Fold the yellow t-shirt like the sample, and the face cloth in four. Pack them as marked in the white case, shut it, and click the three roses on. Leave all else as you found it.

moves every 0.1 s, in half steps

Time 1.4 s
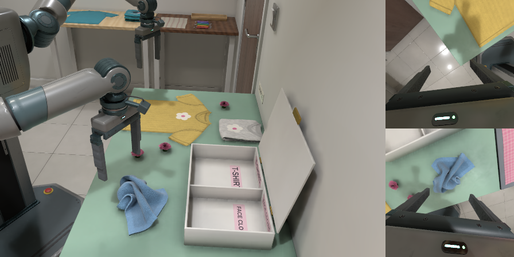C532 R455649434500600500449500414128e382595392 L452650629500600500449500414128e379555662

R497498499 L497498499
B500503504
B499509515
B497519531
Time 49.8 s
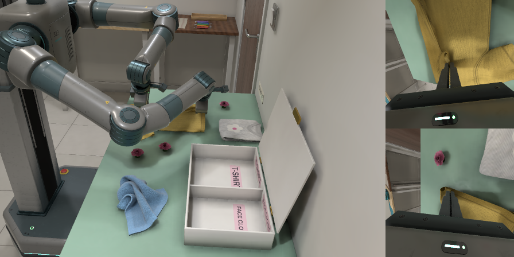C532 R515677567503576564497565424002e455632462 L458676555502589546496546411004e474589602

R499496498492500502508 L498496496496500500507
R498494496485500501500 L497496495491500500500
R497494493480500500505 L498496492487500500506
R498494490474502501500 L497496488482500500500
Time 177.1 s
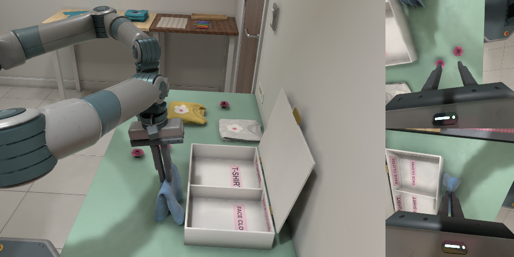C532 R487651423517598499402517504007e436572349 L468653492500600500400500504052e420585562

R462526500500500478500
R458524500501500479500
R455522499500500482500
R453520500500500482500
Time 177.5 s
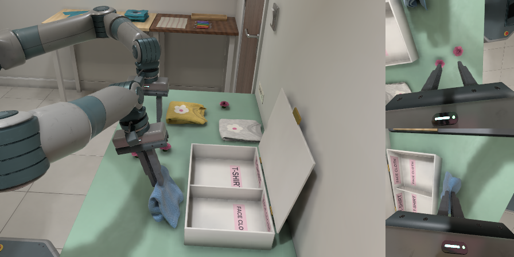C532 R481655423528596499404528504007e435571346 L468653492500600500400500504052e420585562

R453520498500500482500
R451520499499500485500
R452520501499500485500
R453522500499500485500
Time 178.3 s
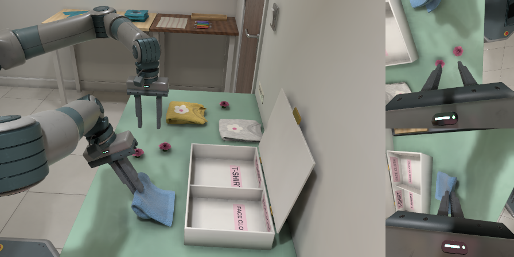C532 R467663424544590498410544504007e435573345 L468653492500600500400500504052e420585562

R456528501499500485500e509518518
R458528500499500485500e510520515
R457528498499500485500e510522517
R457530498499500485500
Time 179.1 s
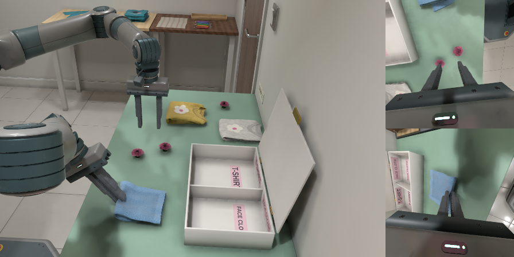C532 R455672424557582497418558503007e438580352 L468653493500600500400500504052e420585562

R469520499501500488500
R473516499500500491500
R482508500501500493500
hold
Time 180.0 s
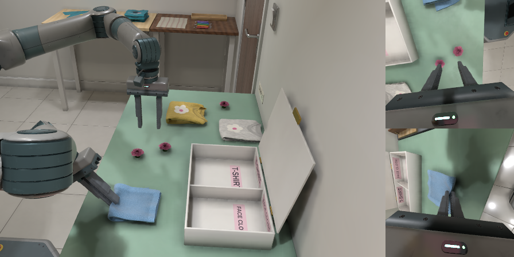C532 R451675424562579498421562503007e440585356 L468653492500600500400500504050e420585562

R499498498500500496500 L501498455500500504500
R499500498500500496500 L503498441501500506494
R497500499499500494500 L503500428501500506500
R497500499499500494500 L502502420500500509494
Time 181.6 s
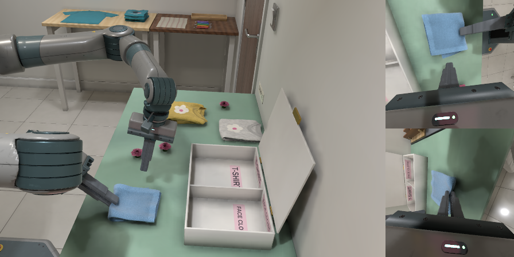C532 R451675424573568497432573503007e441590363 L468664447480598501402480504000e442591521

L488572470
L491568482
L493560490
L495548494
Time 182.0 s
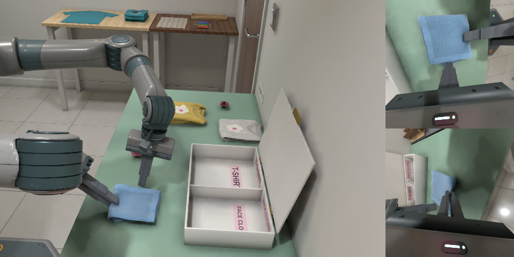C532 R451675424573568497432573502007e441590363 L467675443479598501402479504000e443598518

L495532498
hold
hold
hold
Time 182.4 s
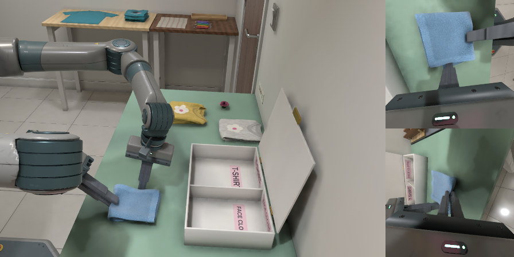C532 R451675424573568497432573502007e441590363 L467679443479598501402479504000e443600518

hold
R498500501500500496500e502498508 L504500498
R496500502500500491500e502508514 L508498498
R495500503500500487500 L512498497
R494502501499500485500 L514500496
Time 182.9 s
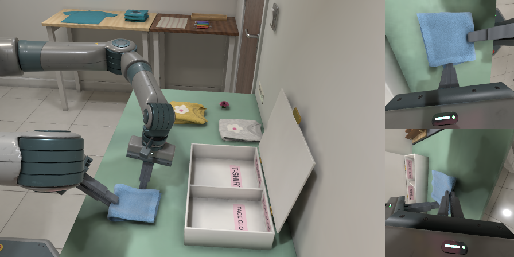C532 R450675425575566497434575502007e441591366 L468679443479598501402479504000e443600517

R494502501499500485500 L515500495
R496502500501500484500 L515500495
R496500500501500484500 L514498496
R496502500499500485500 L514498496
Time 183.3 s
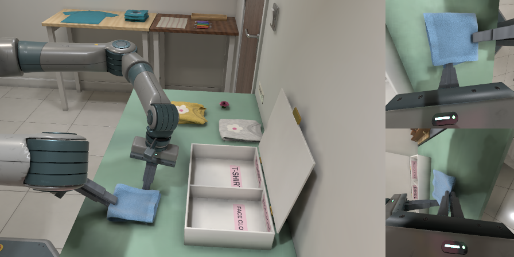C532 R450676425580560497440580503007e442594369 L470679442479598501402479504000e443601515

R495502503499500485500e501514535 L514498496
R495502503499500485500e500506542 L514500496
hold
L504500500
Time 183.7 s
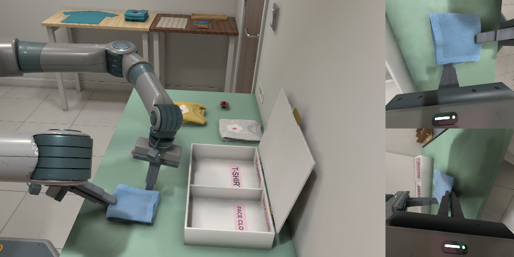C532 R449677425584554497446584502007e442596375 L472679442479598501402479504000e444601514

hold
R497498499
hold
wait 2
R499498498500500500503
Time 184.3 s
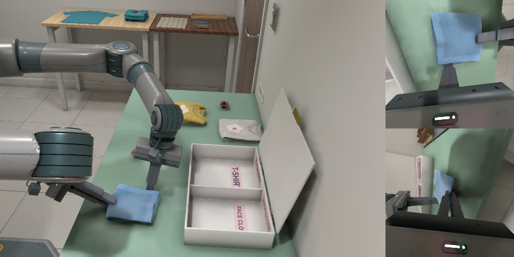C532 R449677425585553497447585502007e442596376 L473679442479598501402479504000e444601514

R499496498
R501494497499500503508 Le503494492
R500492500 L498498501502498499500
R500492500499500503505
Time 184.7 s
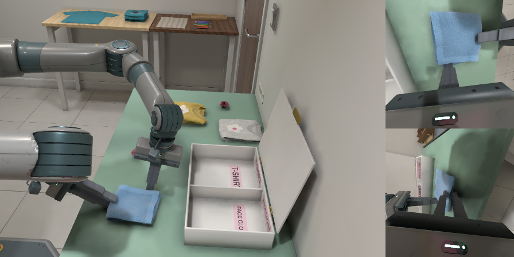C532 R450676425584553497447585502023e442595375 L473679442479598501402479504000e444600514

R496490500500500504500 L498494501
R491490500501500506504 L499488503
R480486500501500511500 L501470506
R469486499500500513500 L501454511499500498510
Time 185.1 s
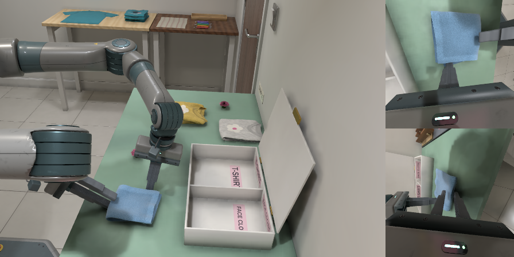C532 R448675425582557497443582502027e442594374 L473677442479598501402479503000e444599514

R462482500501500515500e499470494 L501442517499500498508
R464482499500500518509e497458495 L500438522500500496513
R475478499500500524500e496438473 L501440530500500491500
R485474496500500533508 L501444539500500487511
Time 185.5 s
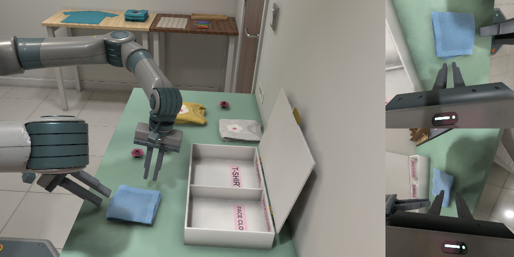C532 R443672425576565497435576502044e441588373 L473668446482598501402482503027e443593518

R493466494502500541500 L501448553499500485500
R498458490502500546507 L501450562499500485510
R499448489503500547500 L499450573499500485500
R500440487503500547506 L501452581501500484509
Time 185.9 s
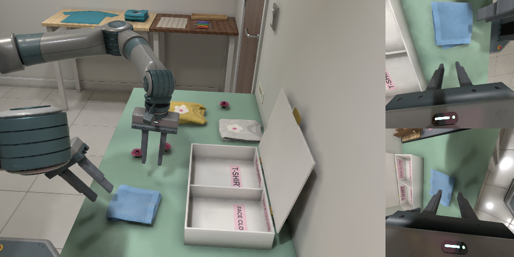C532 R443666424558581497419558503057e439576360 L474660456491600500400491503046e439588528

R500438487504500545500 L501454586501500484500
R500438487502500541503 L500460584500500487504
R503446488502500532500 L499466573499500489500
R502456490501500526500e478468453 L499474558500500491500e471486551
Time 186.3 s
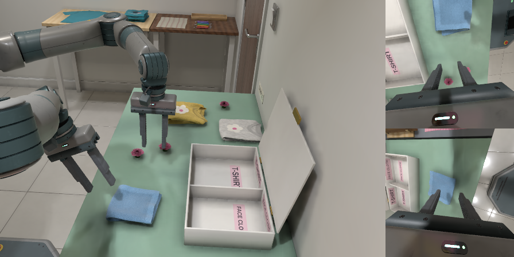C532 R444657422539592498408539503060e434566346 L475654469498600500400498503050e434585541

R501472493501500517500e484480472 L498484538e483488530
hold
hold
hold
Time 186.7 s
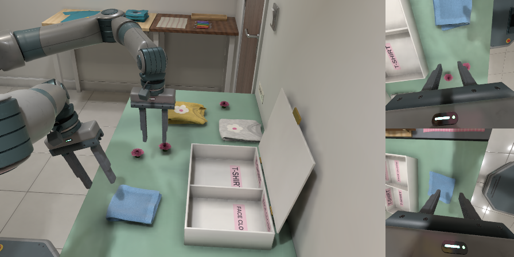C532 R444654421534594498406534504060e432563343 L475653472500600500400500503050e431583545

hold
B501501500
B506506500
B515516499
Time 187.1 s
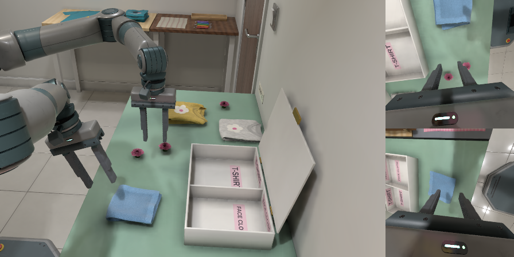C532 R445654422534594499406534504060e432563343 L476653473501600501400501503050e432583546

B527527498
B536536498
B541541499
B542543498
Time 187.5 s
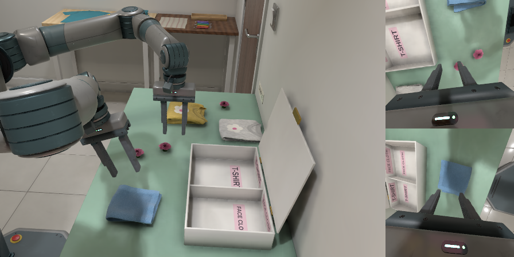C532 R461655436534594498406534504060e446563356 L492654487500600500400500504050e446583558

B540540498
B534534498
B524524499
B512513499
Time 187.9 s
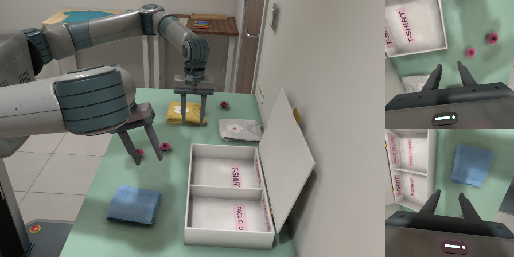C532 R474655448534594498406534504060e460563369 L506654500500600500400500504050e461583572

hold
hold
hold
hold
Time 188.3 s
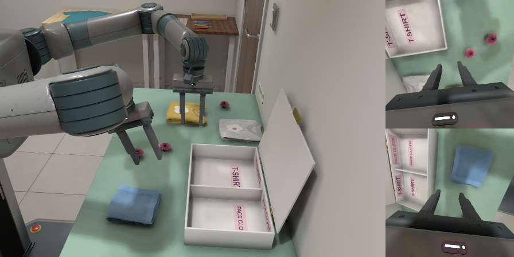C532 R473654447534594498406534505060e460563370 L504653498501600501400501504050e462583572

hold
hold
hold
hold
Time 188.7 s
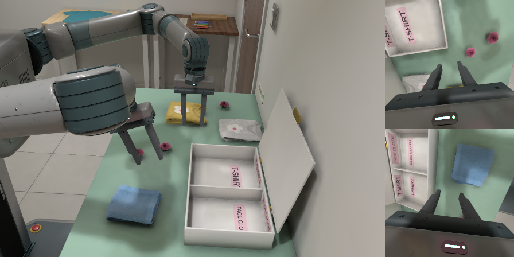C532 R474654448534594498406534504060e461563370 L505653499500600500400500504050e462583572

hold
hold
R498498496
R492498488500500504500
R485500474500500509505
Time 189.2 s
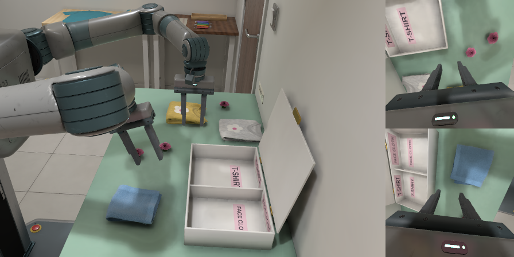C532 R473654447533594498406533504063e461563369 L505653499500600500400500504050e462583572

R477502456501502515500
R470508441501502521505
R466516428503502530500
R463524422503502534506
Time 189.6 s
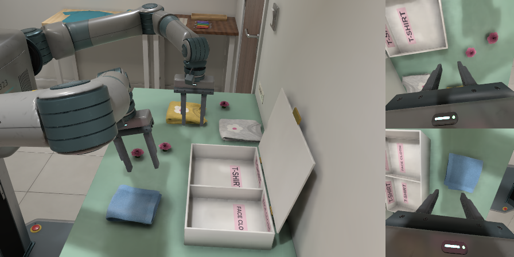C532 R469656438522598499403522505076e458565360 L505653499500600500400500504050e462583572

R465534421504504540500e469542411
R468542429502504541500
R474552441502502532500
R481558456
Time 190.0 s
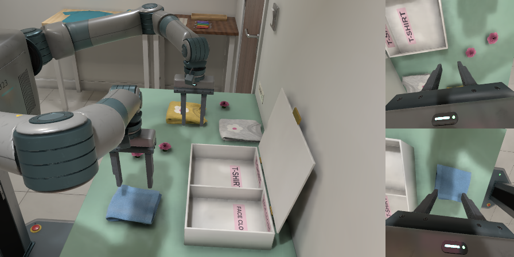C532 R465663428502600500400502507076e453572347 L505653499500600500400500504050e462583572

R486556471
R491548482
R496532491
hold
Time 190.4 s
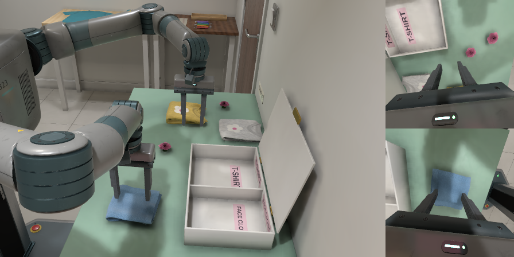C532 R463670425500600500400500507076e452578344 L505653499500600500400500504050e462583572

hold
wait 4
R498498501
R499498503
hold
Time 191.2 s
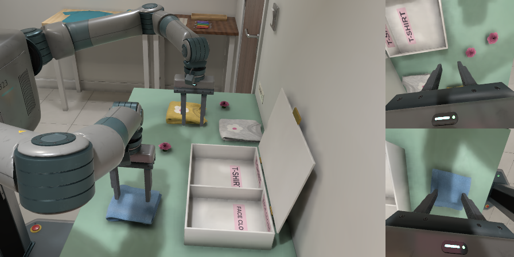C532 R464671425500600500400500507076e452579344 L505653499500600500400500504050e462583572

hold
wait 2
R497506499
R497518499
R497524499
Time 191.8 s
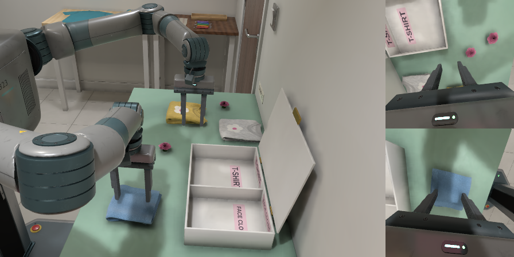C532 R464671425500600500400500507076e453579344 L505653499500600500400500504050e462583572

R498520501
R498508501
hold
hold
hold
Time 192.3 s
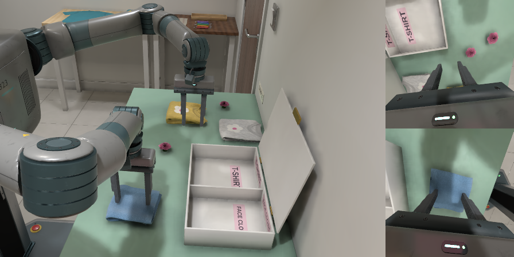C532 R463674425500600500400500507076e453581344 L505653499500600500400500504050e462583572

R500500500500500500494
R500502500
R498504501
hold
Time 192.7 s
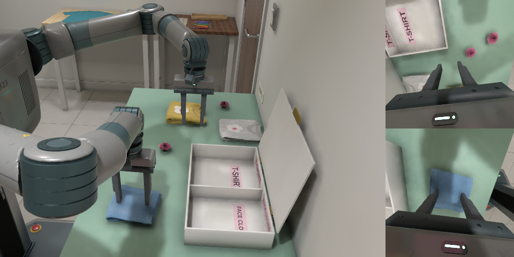C532 R464674425500600500400500507070e453581344 L505653499500600500400500504050e462583572

R497502499500502500495
hold
R497500499500500500495
R498502501500500500492
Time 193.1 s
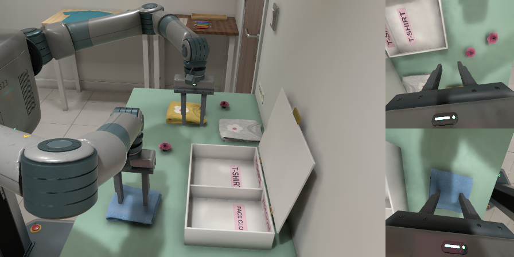C532 R464675425500600500400500508060e453582344 L505653499500600500400500504050e462583572

R498502501500500500490
R498502501500500500503
hold
R497500499
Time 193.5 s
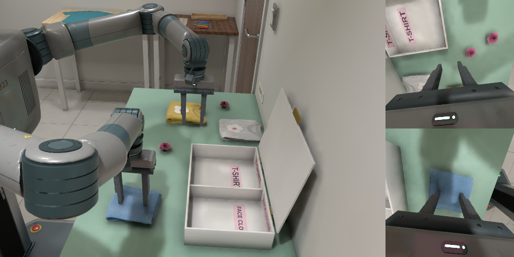C532 R464675425500600500400500508060e454582345 L505653499500600500400500504050e462583572

R497502499500500500490
R497502499500500500490
R498502501500500500494
R500502500500500500504
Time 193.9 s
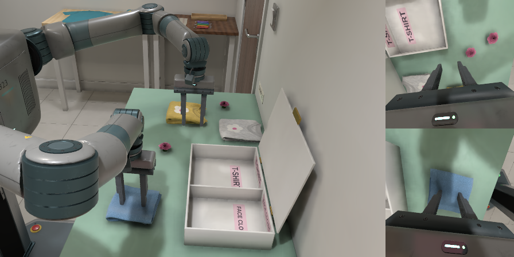C532 R463676425500600500400500508051e454582345 L505653499500600500400500504050e462583572

hold
R497502499
R497502499500500500492
hold
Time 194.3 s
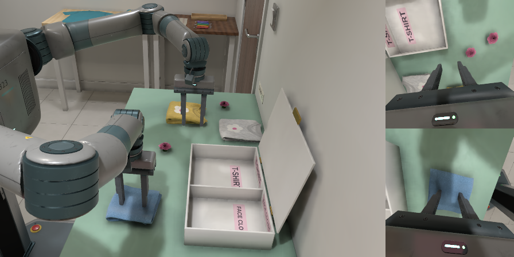C532 R463676425500600500400500508046e454583345 L505653499500600500400500504050e462583572

R498502501
R498502501499500498503
R498502501499500498496
R497502499
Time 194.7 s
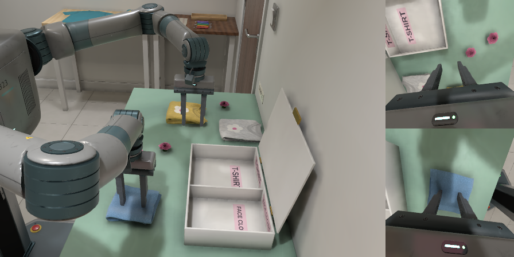C532 R463676425500600500400500508049e454583345 L505653499500600500400500504050e462583572

R499502498500500500500
hold
R500502500500500500490
R498502501500500500494
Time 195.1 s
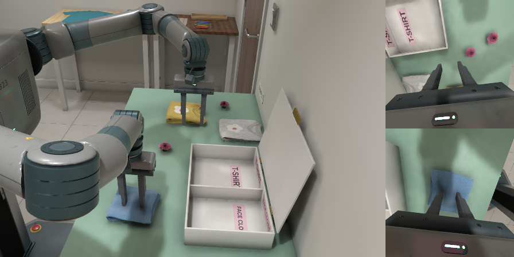C532 R464677425500600500400500508039e454583345 L505653499500600500400500504050e462583572

R498504501500500500504
hold
R497502499500500500492
hold
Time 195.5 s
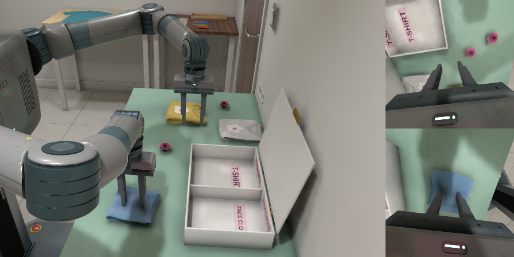C532 R464677425500600500400500508036e454583345 L505653499500600500400500504050e462583572

R497502499
hold
R500504500500500500495
hold
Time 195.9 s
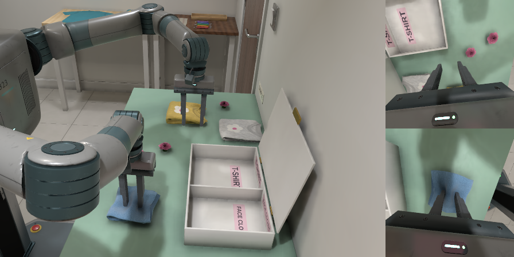C532 R463677425500600500400500508031e454583345 L505653499500600500400500504050e462583572

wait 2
R497502499500500500494
hold
R497502499
hold
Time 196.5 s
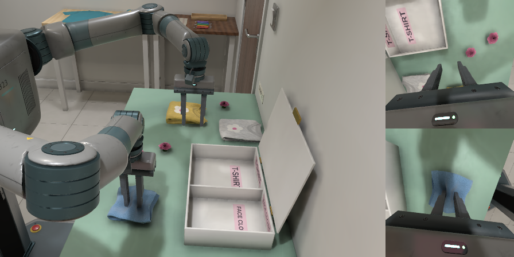C532 R464677425500600500400500508026e454583345 L505653499500600500400500504050e462583572

R497504499500500500493
hold
R498502501
hold
R500502500500500500492
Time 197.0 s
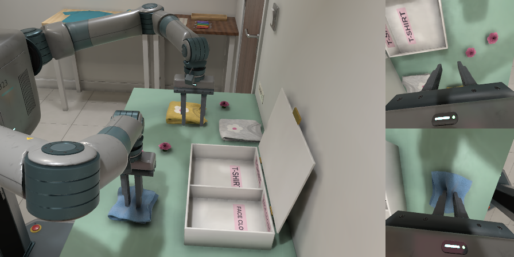C532 R463677425500600500400500508021e454583345 L505653499500600500400500504050e462583572

hold
R499504498
hold
R499502498500500500491
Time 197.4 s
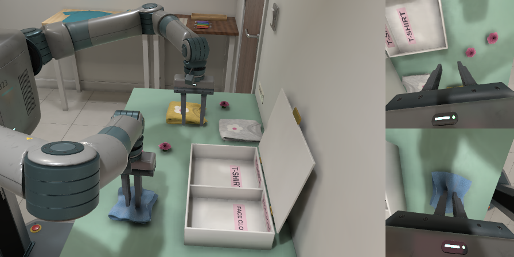C532 R463677425500600500400500508015e454583345 L505653499500600500400500504050e462583572

R499502498500500500491
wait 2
R500504500499500498493
hold
R498502501
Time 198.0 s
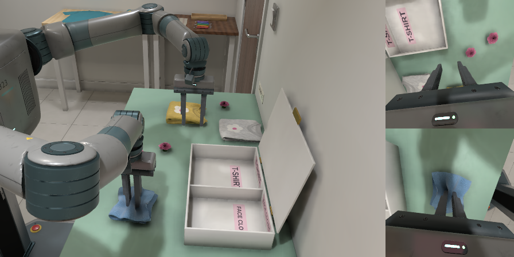C532 R463677425500600500400500508015e454583345 L505653499500600500400500504050e462583572

hold
hold
hold
R499498498
R499492498
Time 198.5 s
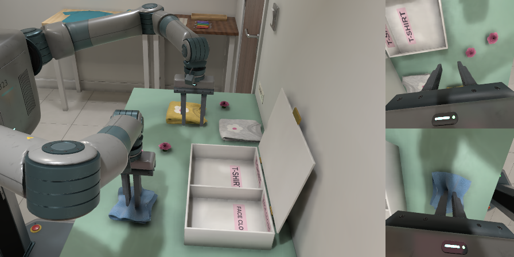C532 R463677425500600499400500508015e454583345 L505653499500600500400500504050e462583572

R501482497502500499500
R502474499
R502466499
R500462500
